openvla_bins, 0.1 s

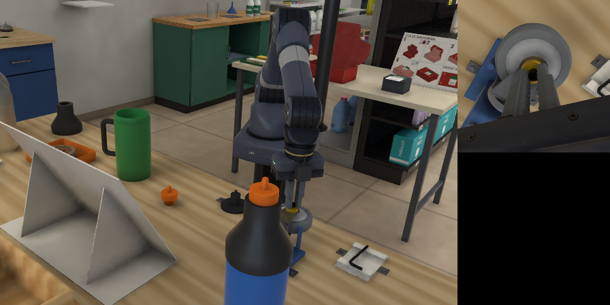R 152 117 1067, -4 91 40, 97 -6 23, 12. Base. Camera 1438, 5 -92 -40

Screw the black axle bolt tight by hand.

128 128 128 128 125 127 0 128 128 128
